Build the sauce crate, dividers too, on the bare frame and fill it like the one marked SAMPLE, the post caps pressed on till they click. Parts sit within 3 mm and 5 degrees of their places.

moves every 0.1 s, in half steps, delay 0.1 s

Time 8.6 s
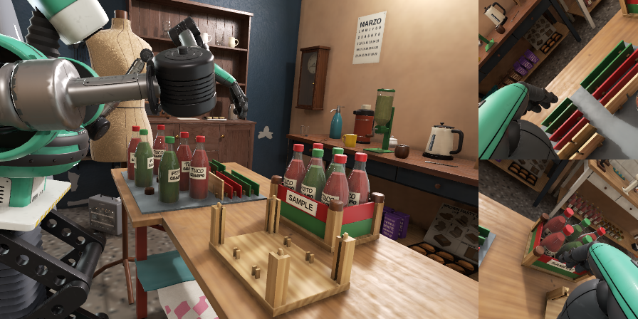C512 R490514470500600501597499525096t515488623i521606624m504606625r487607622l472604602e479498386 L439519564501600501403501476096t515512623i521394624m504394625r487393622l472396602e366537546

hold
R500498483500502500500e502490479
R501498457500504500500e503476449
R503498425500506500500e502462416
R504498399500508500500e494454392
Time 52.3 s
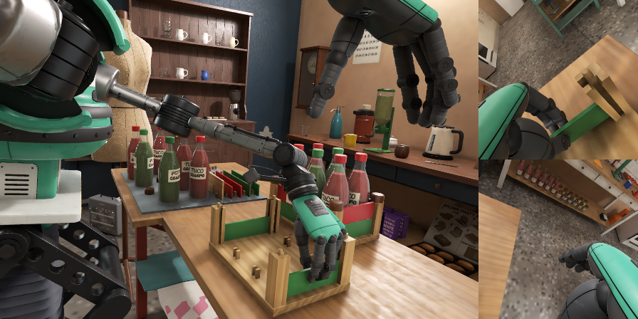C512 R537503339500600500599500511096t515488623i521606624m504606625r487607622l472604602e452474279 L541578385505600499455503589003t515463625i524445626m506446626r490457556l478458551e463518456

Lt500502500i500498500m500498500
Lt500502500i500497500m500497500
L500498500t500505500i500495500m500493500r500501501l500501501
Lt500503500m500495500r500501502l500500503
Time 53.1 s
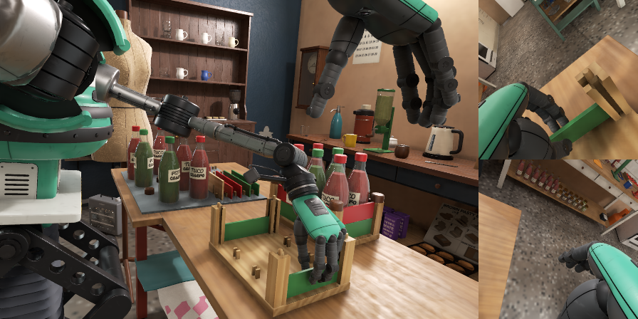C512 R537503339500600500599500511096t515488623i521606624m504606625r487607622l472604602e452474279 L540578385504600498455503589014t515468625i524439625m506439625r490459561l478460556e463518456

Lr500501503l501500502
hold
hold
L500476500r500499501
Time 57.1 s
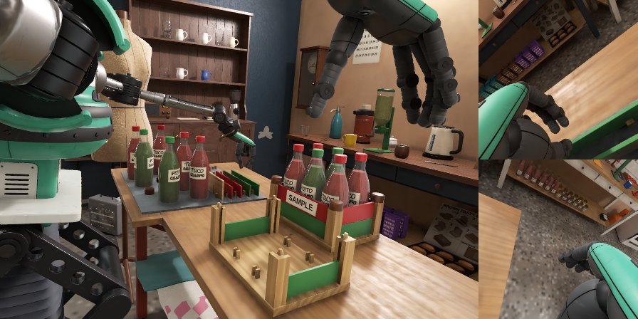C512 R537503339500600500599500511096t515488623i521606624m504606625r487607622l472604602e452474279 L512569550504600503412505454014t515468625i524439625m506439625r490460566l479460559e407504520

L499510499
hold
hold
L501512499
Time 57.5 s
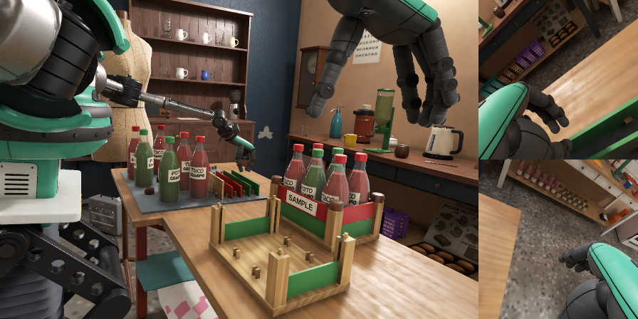C512 R536503339500600500599500511096t515488623i521606624m504606625r487607622l472604602e452474279 L511570550504600503412505453014t515468625i524439625m506439625r490460566l479460559e407505520

L503526500
L501534499
L501532499
L500526500
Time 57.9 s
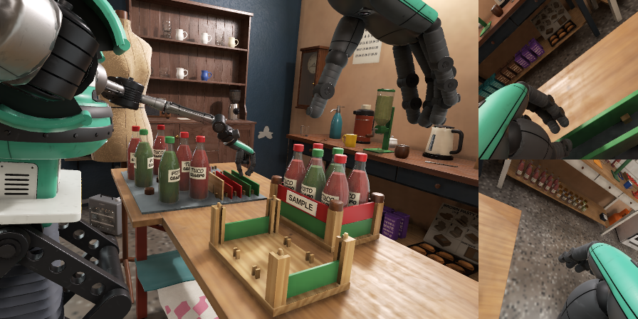C512 R537503339500600500599500511096t515488623i521606624m504606625r487607622l472604602e452474279 L512576550504600503412505454014t515468625i524439625m506439625r490460566l479460559e409507519

L500520500
L500516500
L500514500
L500510500
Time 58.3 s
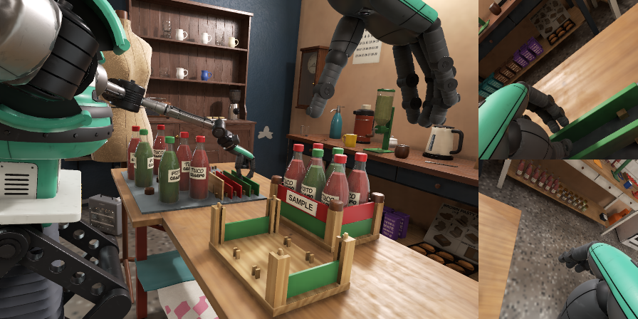C512 R536503339500600500599500511096t515488623i521606624m504606625r487607622l472604602e452474279 L512580550504600503412505454014t515468625i524439625m506439625r490460566l479460559e409509518

L500504500
hold
Lt500496500i500503500m500503500
Lt500493500i500505500m500505500
Li500505500m500505500
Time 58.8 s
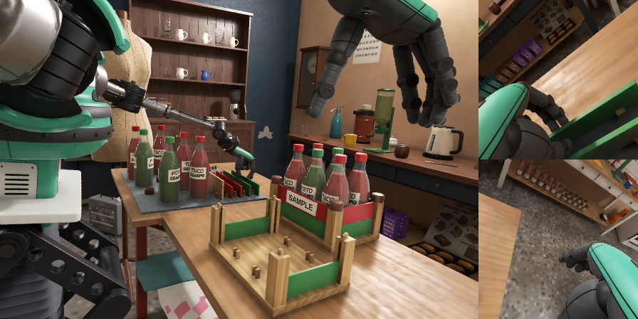C512 R536503339500600500599500511096t515488623i521606624m504606625r487607622l472604602e452474279 L512581550504600503412505454008t515465625i524441625m506442625r490460566l479460559e410509518

Lt500494500i500505500m500505500
Lt500499499i500505500m500501500
Lt500495498i500501499m500501499
Lt501491497i499502499m500503498r500500499
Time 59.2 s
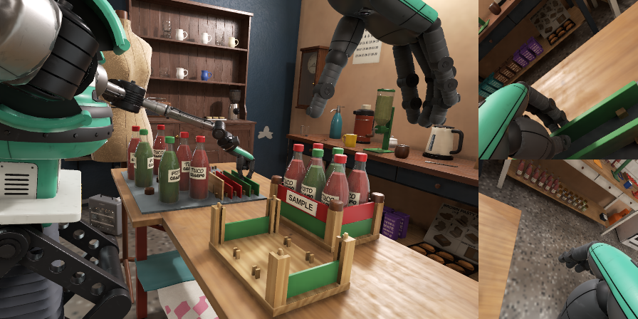C512 R536503339500600500599500511096t515488623i521606624m504606625r487607622l472604602e452474279 L512580550504600504412505454004t515463625i524445626m506444626r490460566l479460559e410509518

Lt501486496i499503498m500505498r500500497l500500497
Lt501486496i499506498m499506498
L500494500m499507497r500500497
L499476499r500500497l501499498
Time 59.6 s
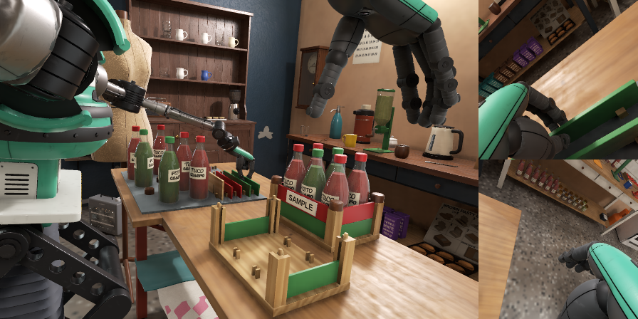C512 R537503339500600500599500511096t515488623i521606624m504606625r487607622l472604602e452474279 L512581550504600503412505454001t515461625i524444626m506444626r490460563l479460557e410509518

L499454496l501499498
L496436481r500500497l501499498e483468511
L493430460
L485436432r500499497l500500498
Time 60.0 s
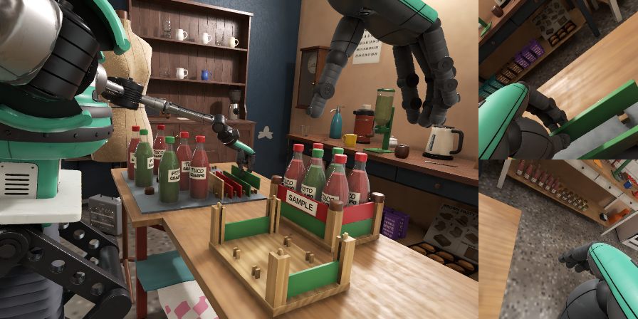C512 R537503339500600500599500511096t515488623i521606624m504606625r487607622l472604602e452474279 L511569546505600504412506453001t515461625i524444626m506444626r490460560l479459554e406504520

L480448409501500501500
L478458397
L478462392r500499498l500499498
L478462392
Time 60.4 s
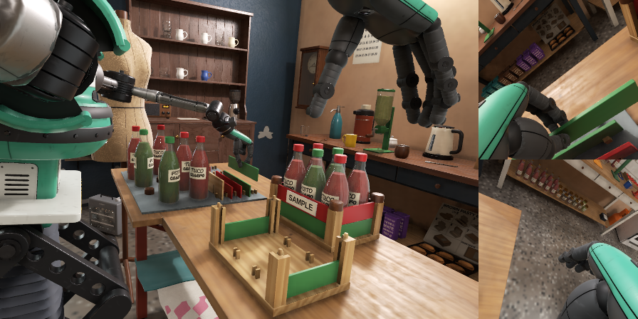C512 R536503339500600500599500511096t515488623i521606624m504606625r487607622l472604602e452474279 L507561529504600505412506453001t515461625i524444626m506444626r490459558l479459553e399501521

L479460390500498503500
L481462392r499499499
L483462389e517490500
L491464388501500501500
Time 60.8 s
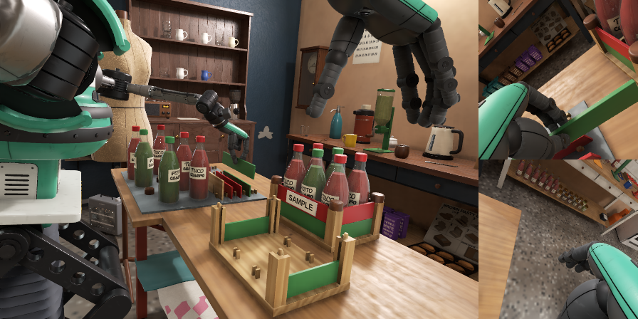C512 R536503339500600500599500511096t515488623i521606624m504606625r487607622l472604602e452474279 L503553507504600505412506452001t515461625i524444626m506444626r490458556l478458551e399500521

L498466387
L509472387
L519474389
L529478388501498501500e601498473
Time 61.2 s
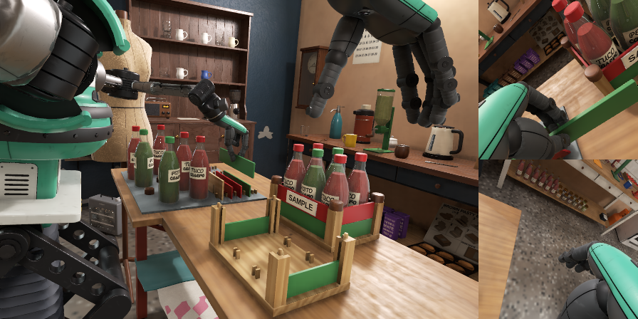C512 R536503339500600500599500511096t515488623i521606624m504606625r487607622l472604602e452474279 L503547484504600506412506452001t515461625i524444626m506444626r490458556l478458551e412500519

L539482389e609496464
L547486392e609498452
L552488398e605502442
L562490403e601500432
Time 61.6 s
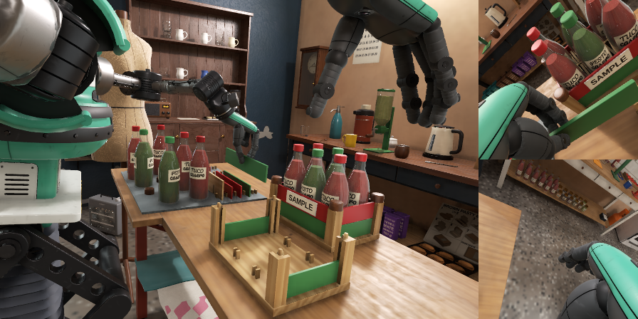C512 R537503339500600500599500511096t515488623i521606624m504606625r487607622l472604602e452474279 L511543462503600507413506451001t515461625i524444626m506444626r490458556l478458551e434500510

L568496406501500501500i498507498r500499500e597502422
L571498409e587500418
L572500410501498499500e579500412
L573500412e571496409
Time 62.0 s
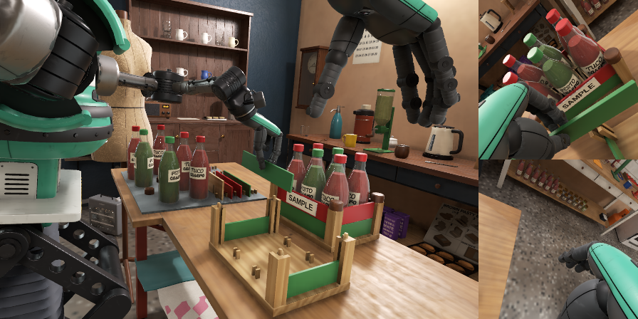C512 R537503339500600500599500511096t515488623i521606624m504606625r487607622l472604602e452474279 L525542443502600508413505451001t515461625i524445626m506444626r490457556l478458551e452500493

L575500413e562496403
L570508417501500499500e551500402
L563518427e539504408
L541534453
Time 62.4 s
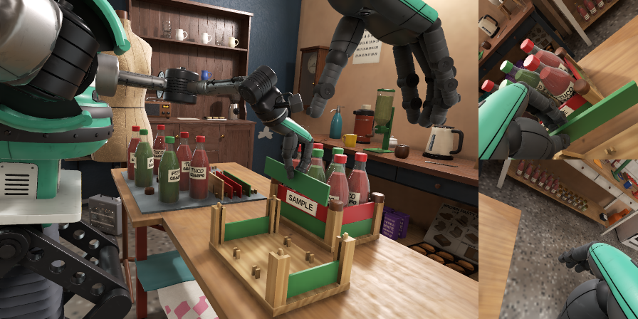C512 R537503339500600500599500511096t515488623i521606624m504606625r487607622l472604602e452474279 L541544423501600509413506450001t515461625i523445626m506444626r490457556l478458551e463500472

L519538479
L506528497
L500512503
hold
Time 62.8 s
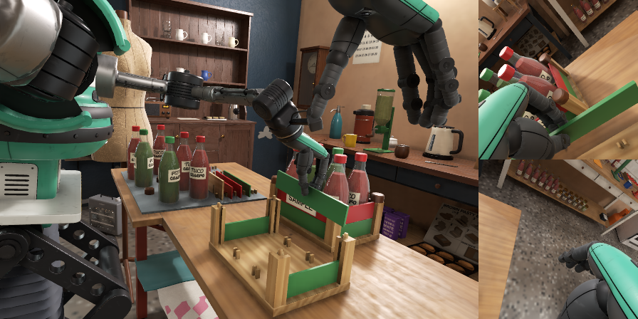C512 R537503339500600500599500511096t515488623i521606624m504606625r487607622l472604602e452474279 L543550420502600509413506450001t515461625i523445626m506444626r490457556l478458551e464502468

hold
L499506499500500497500
L497514497497502494500
L497518497499502496500
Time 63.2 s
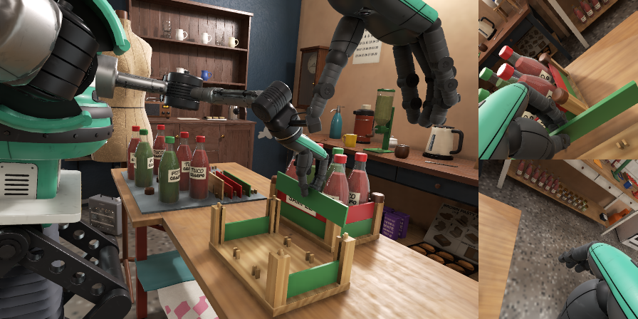C512 R537503339500600500599500511096t515488623i521606624m504606625r487607622l472604602e452474279 L543551420503600509413507450001t515461625i523445626m506444626r490457556l478458551e464503469

L499516501
L500514500
L500512500
L499512499
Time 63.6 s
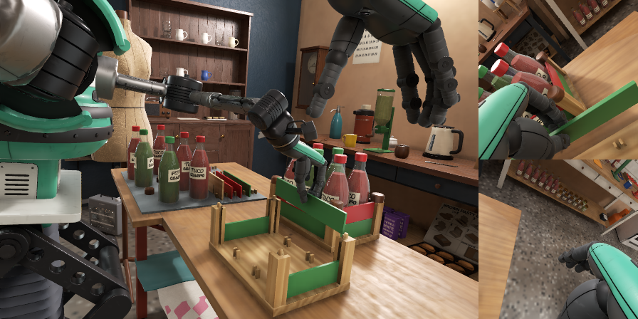C512 R537503339500600500599500511096t515488623i521606624m504606625r487607622l472604602e452474279 L543554420505600508413508451001t515461625i523445626m506444626r490457556l478458551e464505469

L500512500
L500510500
L500508500
L499506499499500499500
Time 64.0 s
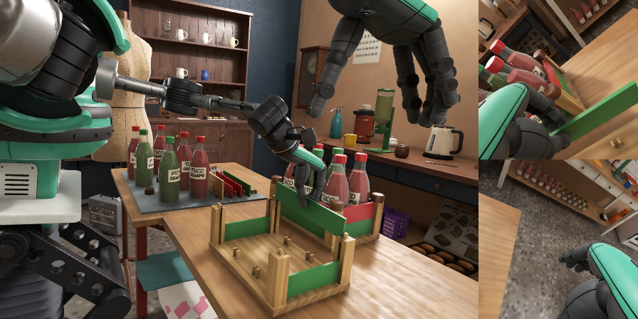C512 R537503339500600500599500511096t515488623i521606624m504606625r487607622l472604602e452474279 L543557420505600508413508451001t515461625i523445626m506444626r490457556l478458551e463506469

L499506499
L500506500499500499500
L500508500499500499500
L499510501496500498500
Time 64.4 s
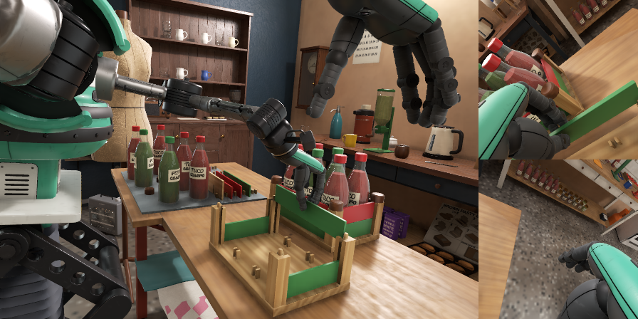C512 R537503339500600500599500511096t515488623i521606624m504606625r487607622l472604602e452474279 L543558420506600507413509451001t515461625i523445626m506444626r490457556l478458551e463507469

L497510503494500497500
L499512501
L500512503497500497500
L499508501
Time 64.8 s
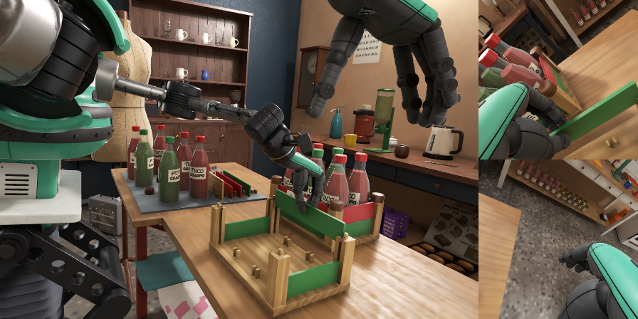C512 R537503339500600500599500511096t515488623i521606624m504606625r487607622l472604602e452474279 L543560420507600505413509451001t515461625i523445626m506444626r490457556l478458551e462509471

hold
hold
hold
L500518500
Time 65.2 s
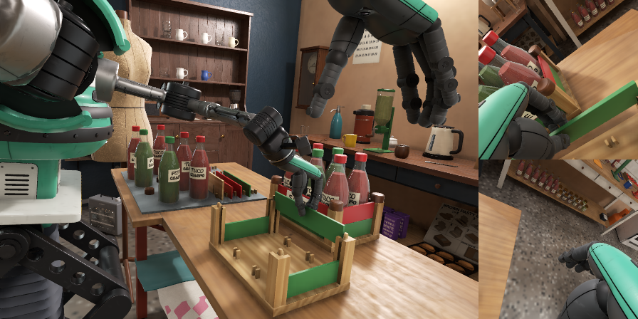C512 R537503339500600500599500511096t515488623i521606624m504606625r487607622l472604602e452474279 L543561420508600504413509451001t515461625i523445626m506444626r490457556l478458551e462509471

L500536500497500500500
L500550500e490538495
L500552500499500499500
L500550500499500499500
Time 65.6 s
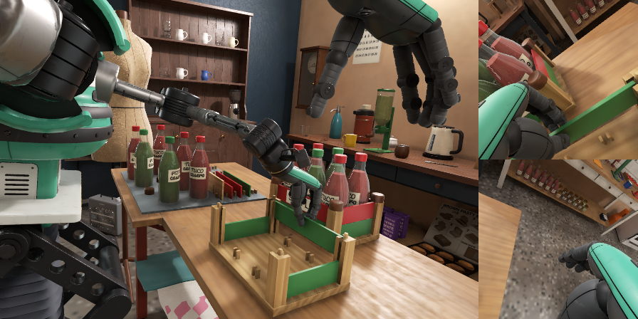C512 R537503339500600500599500511096t515488623i521606624m504606625r487607622l472604602e452474279 L543570420508600503413508451001t515461625i523445626m506444626r490457556l478458551e461515470

L500544500t502488496i499507497m500506497
L499534499499500499500
L499522499t501491497i499506498m500505498e493518496
Lt501497499i499502499m500501499e494514497
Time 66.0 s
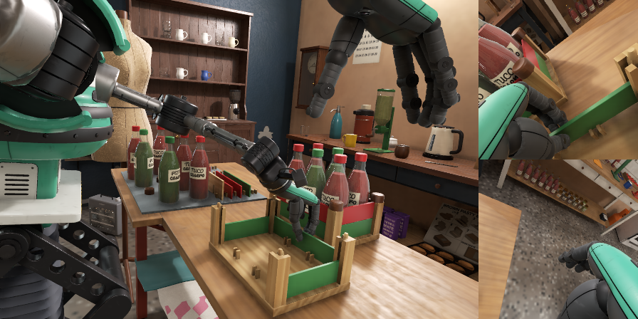C512 R536503339500600500599500511096t515488623i521606624m504606625r487607622l472604602e452474279 L543578420509600502414509451001t515461625i524445626m507445625r490457556l478458551e459519469

L501504499t500501500i500499500m499499500
Lt500501500i500499500m499499500
Lt500502500i500498500m500498500
Lt500502500i500497500m500497500
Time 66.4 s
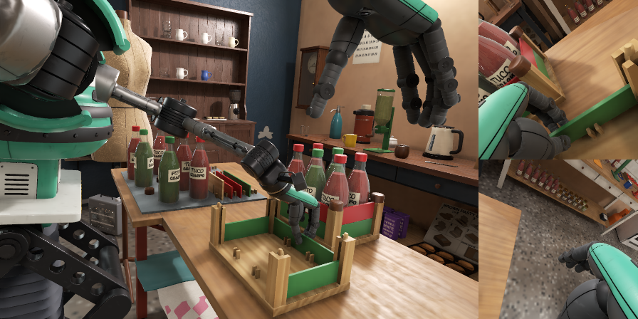C512 R537503339500600500599500511096t515488623i521606624m504606625r487607622l472604602e452474279 L543578420509600502413509451006t515463625i524443626m506442626r490457556l478458551e459520469

Lt500506500i500495500m500495500r500501501l500501501
Lt500505500r500503503
Li500498500m500498500r500502506l500502505
Lt500500499r500500505l500501503
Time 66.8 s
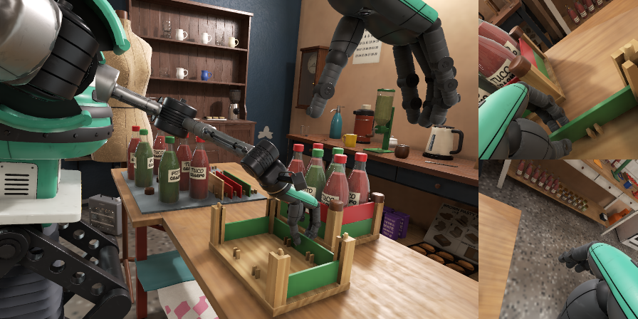C512 R537503339500600500599500511096t515488623i521606624m504606625r487607622l472604602e452474279 L543578420509600502413509451015t514468625i524438626m506438626r490460560l478460554e459520469

Lr500500504l501502504
Ll501501504
Lr500500502
Lr500500502
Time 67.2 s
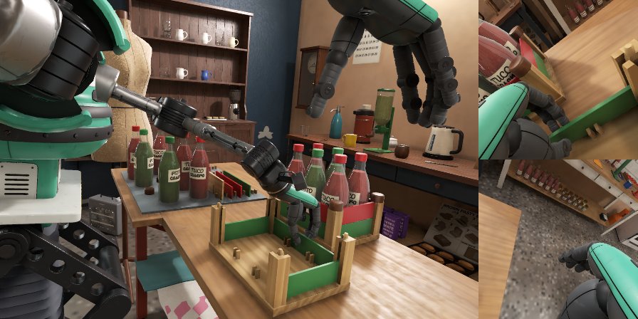C512 R537503339500600500599500511096t515488623i521606624m504606625r487607622l472604602e452474279 L543578420509600502413509451014t515467624i524438626m506438626r490460564l479461558e459520469

Lr500500502l500500501
L500494500r500500502
L500472500
L497446503i500501499m500501499
L491418514i500501500m500501500
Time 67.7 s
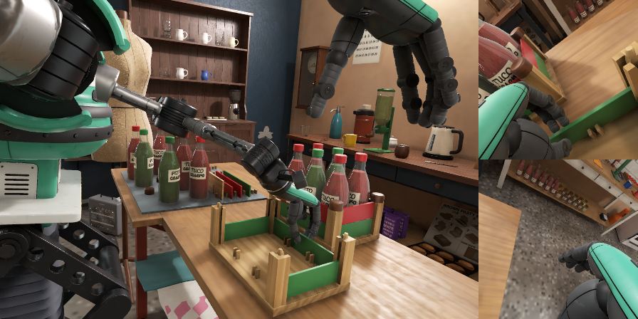C512 R537503339500600500599500511096t515488623i521606624m504606625r487607622l472604602e452474279 L543573420509600502413509451014t515467624i524439625m506438625r490460566l478461559e459518470

L484404526e497460544
L470412553e485462566
L457434574e469472581
L446462592500500503500e451486591
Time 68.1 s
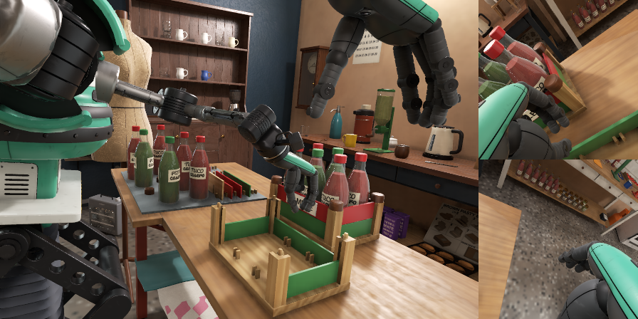C512 R537503339500600500599500511096t515488623i521606624m504606625r487607622l472604602e452474279 L539557428510600502414509451013t515467624i524439626m506439626r490460566l478461559e456511483

L442482599500502503500e438492592
L440496603e428494587
L440500603e421494583
L443502603501502504500e417492575
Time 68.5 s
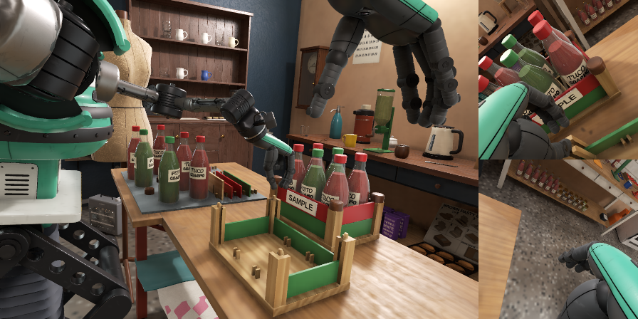C512 R537503339500600500599500511096t515488623i521606624m504606625r487607622l472604602e452474279 L527553448509600502413509451013t515467624i524439626m506439626r490460566l478461559e442510501

L445506604e412494567
L452504606e409490558
L456506608e408486551
L460508609e408488543
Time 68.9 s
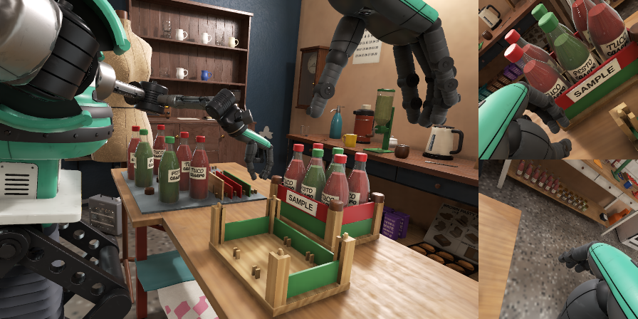C512 R537503339500600500599500511096t515488623i521606624m504606625r487607622l472604602e452474279 L517554469507600502413508452013t515467624i524439626m506439626r490460566l478461559e424508514

L464510611501502501500e411486534
L468510612e417484526
L473514614e427484519
L478514614500500503500
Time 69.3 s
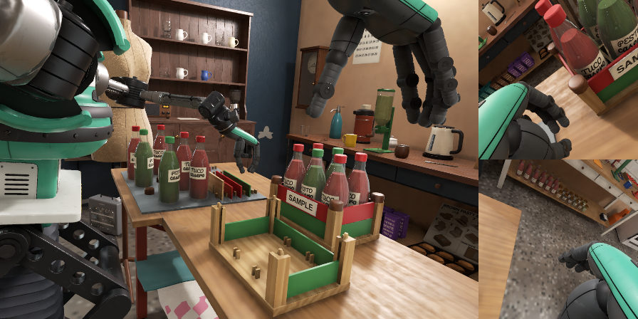C512 R536503339500600500599500511096t515488623i521606624m504606625r487607622l472604602e452474279 L509557495507600503412507453013t515467624i524439626m506439626r490460566l478461559e407505520

L482516616
L487516614
L488518613
L490518614501502501500
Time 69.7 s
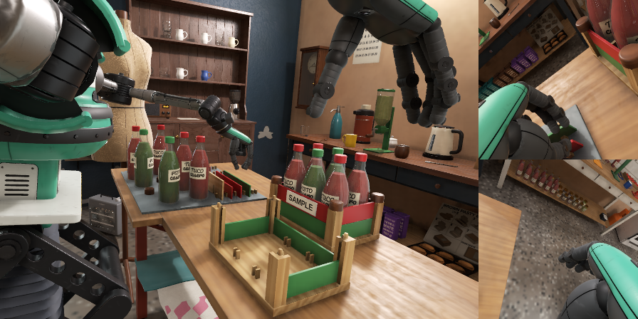C512 R537503339500600500599500511096t515488623i521606624m504606625r487607622l472604602e452475279 L506560516505600502412506453013t515467624i524439626m506439626r490460566l478461559e398504521

L490518614
L491522610
L491528599e506498500
L495538568
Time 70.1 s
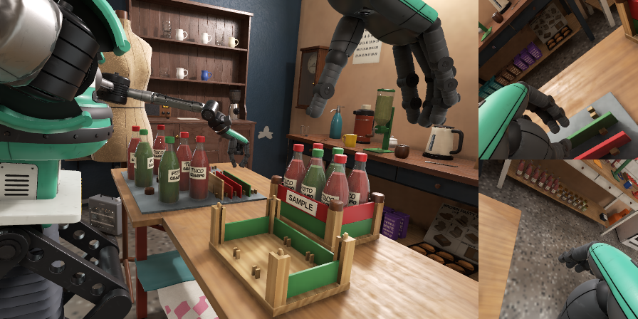C512 R536503339500600500599500511096t515488623i521606624m504606625r487607622l472604602e452474279 L504565541504600503411505454013t515467624i524439626m506439626r490460566l478461559e397504521

L498540535
L498530510
hold
hold
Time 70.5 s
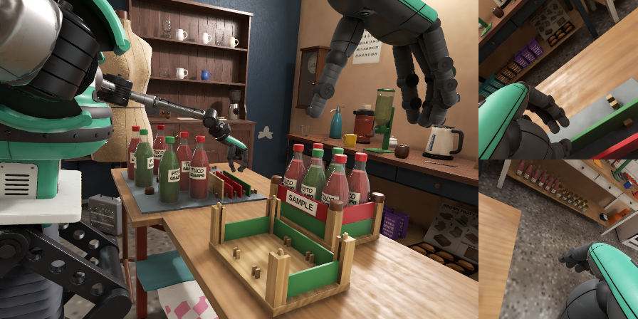C512 R537503339500600500599500511096t515488623i521606624m504606625r487607622l472604602e452474279 L504571546505600503411505454013t515467624i524439626m506439626r490460566l478461559e398505521

hold
hold
Le504490502
Le506478503
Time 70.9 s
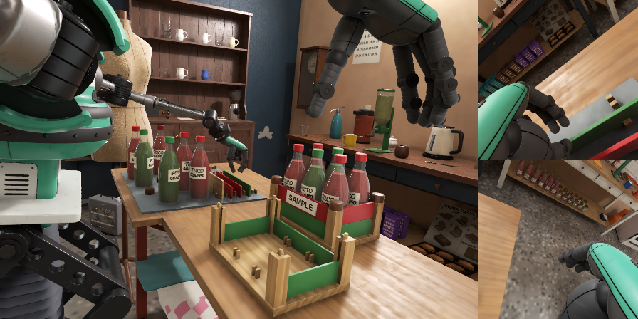C512 R536503339500600500599500511096t515488623i521606624m504606625r487607622l472604602e452474279 L504571546505600503411506454013t515467624i524439626m506439626r490460566l478461559e399504521

Le506472503
Le508472503
Le511472503
Le510472502
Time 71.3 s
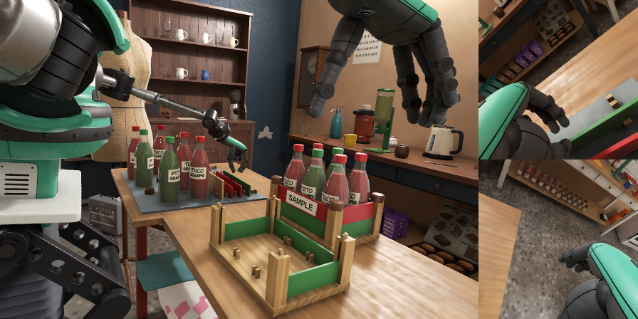C512 R536503339500600500599500511096t515488623i521606624m504606625r487607622l472604602e452474279 L504570546505600503411506454013t515467624i524439626m506439626r490460566l478461559e400498522

Le506474500
hold
hold
hold
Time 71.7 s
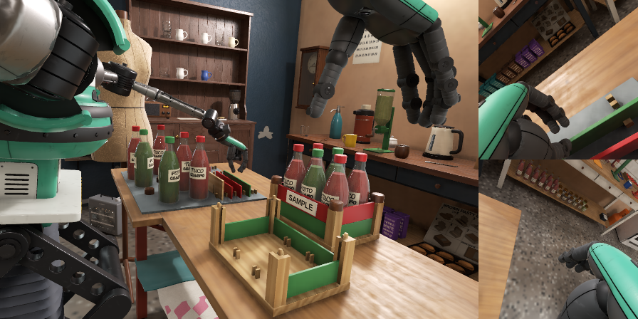C512 R536503339500600500599500511096t515488623i521606624m504606625r487607622l472604602e452474279 L504570546505600503411506454013t515467624i524439626m506439626r490460566l478461559e401495522

hold
L501518501
L500534503
L500540500
L500532500
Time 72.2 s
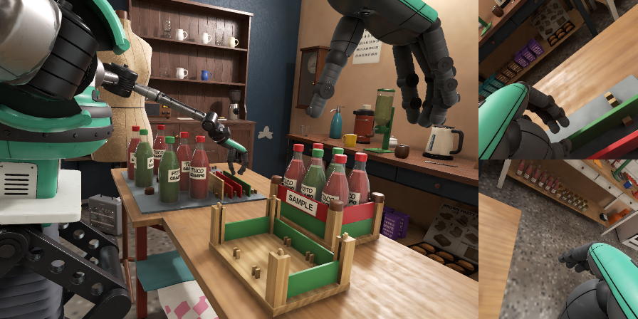C512 R536503339500600500599500511096t515488623i521606624m504606625r487607622l472604602e452474279 L504575546505600503411505454013t515467624i524439626m506439626r490460566l478461559e403497521

L500526500
L500520500
L500512500
hold
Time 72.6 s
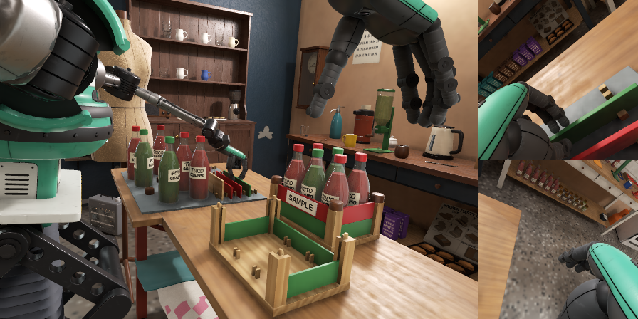C512 R536503339500600500599500511096t515488623i521606624m504606625r487607622l472604602e452474279 L504580546505600503411506454013t515467624i524439626m506439626r490460566l478461559e404499521

hold
Lt500498501i500504500m500503500
Lt500496501i500506500m500506500
Lt500495500i500506500
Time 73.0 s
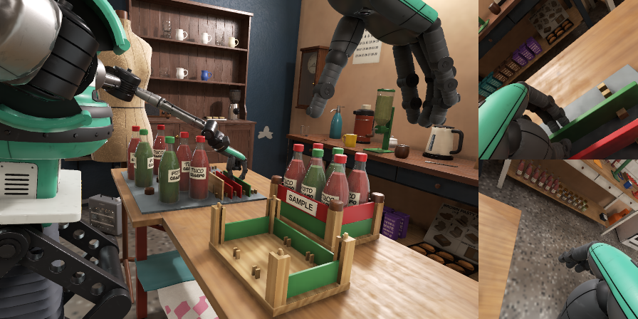C512 R536503339500600500599500511096t515488623i521606624m504606625r487607622l472604602e452474279 L504580546505600503411506454011t515467625i524441626m506441626r490460566l478461559e404499521

Lt500493500i500507500m500506500
Lt500494499m500506499
Lt501495498i499503498m500502498
L500500500t501491496i498504497m500503497r500500498l501499498
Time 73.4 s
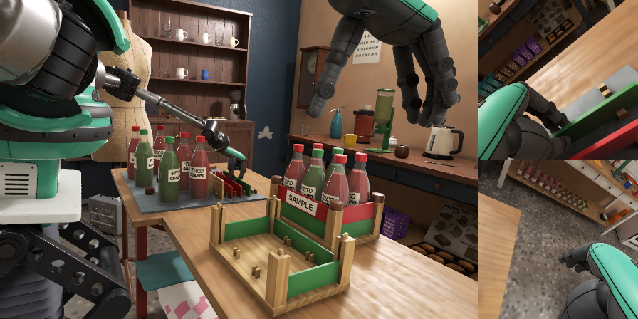C512 R536503339500600500599500511096t515488623i521606624m504606625r487607622l472604602e452474279 L504580546505600503411506454002t514464625i525446627m506446626r490460566l478461559e404499521

Lt502486495i498505497m500504497r500500497
Lt502487496l501499497
L500494500i499507498r500500497
L500476500t501489497r500500497l500500498
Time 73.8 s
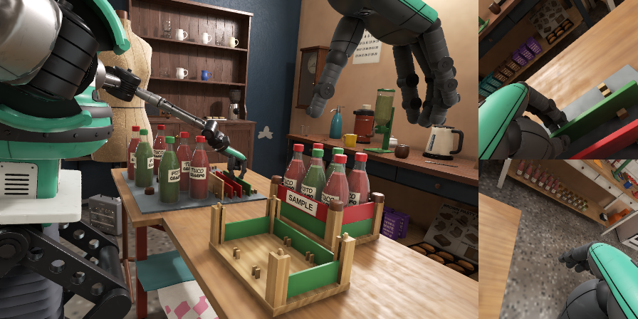C512 R537503339500600500599500511096t515488623i521606624m504606625r487607622l472604602e452474279 L504580546505600503411506454001t515462624i524445626m507445625r490460563l479460557e404499521

L502454496t501489496l500500498e489478502
L501436480r500500497l500500498e481470504
L501428458
L502438429501498501500t502489496r500499497l500499498
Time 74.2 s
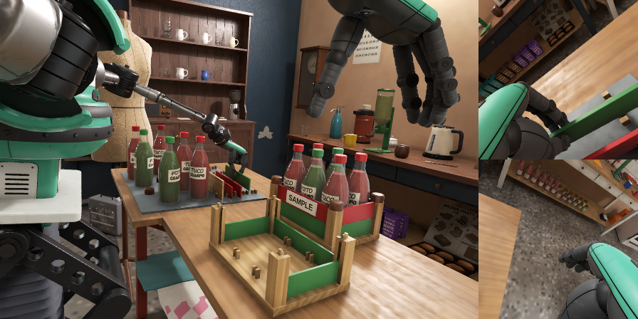C512 R536503339500600500599500511096t515488623i521606624m504606625r487607622l472604602e452474279 L504569542505600503411506454001t515462624i524446626m507445625r490460559l479460554e401494522

L506448407
L506458393
L506458390r500499498l500499498
L505460388500500503500e516486499
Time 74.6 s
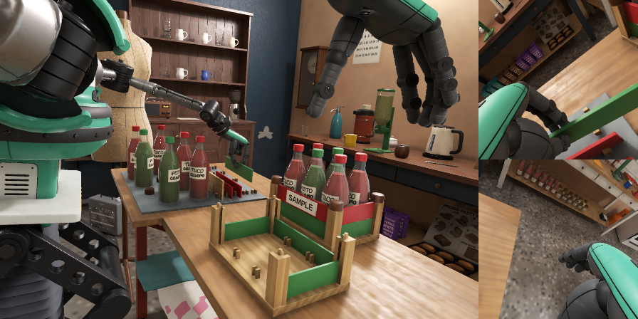C512 R536503339500600500599500511096t515488623i521606624m504606625r487607622l472604602e452474279 L505560524505600504412506453001t515462624i524446626m507445625r490459558l478459552e399492522

L505462388e526482498
L505462388501500501500r499499499e537482495
L503464387e545486493
L506466387e554486490
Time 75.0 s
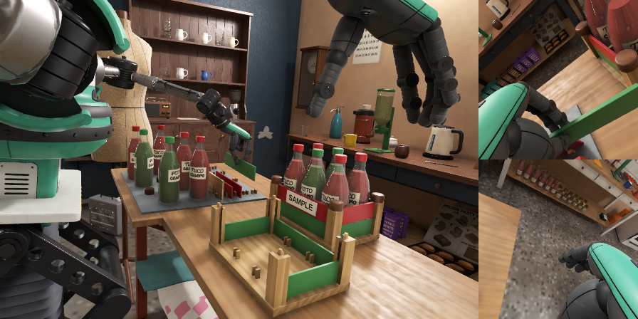C512 R536503339500600500599500511096t515488623i521606624m504606625r487607622l472604602e452474279 L506552502504600505412506453001t515462624i524446626m507445625r490458556l478458551e406489521

L506470387500500503500e560486488
L505472386e570484481
L503476384501498501500e576480475
L503482384
